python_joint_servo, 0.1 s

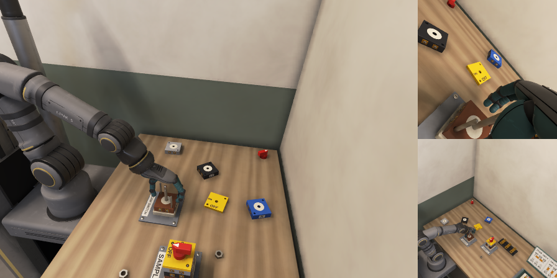R joints 6 -26 -1 141 6 28 -12, 377 -17 897, 0 -2 -100, 100 0 0, 57, tips 12 4 105, 18 74 105, 3 74 105. Torso joints 414. Base. Camera 526 -449 1402, -8 82 -57, 99 13 6
arm.servo_j([0.106, -0.451, -0.016, 2.458, 0.112, 0.494, -0.207])
arm.gripper.move(0.057)
arm.move_thumb(0.012, 0.004, 0.105)
arm.move_index(0.018, 0.074, 0.105)
arm.move_middle(0.003, 0.074, 0.105)
torso.move(0.414)
base.move(0.000, 0.000, 0.000)

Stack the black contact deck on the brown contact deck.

arm.servo_j([0.097, -0.474, 0.000, 2.317, 0.106, 0.666, -0.197])
arm.gripper.move(0.077)
arm.move_thumb(0.012, -0.007, 0.105)
arm.move_index(0.018, 0.085, 0.105)
arm.move_middle(0.003, 0.085, 0.105)
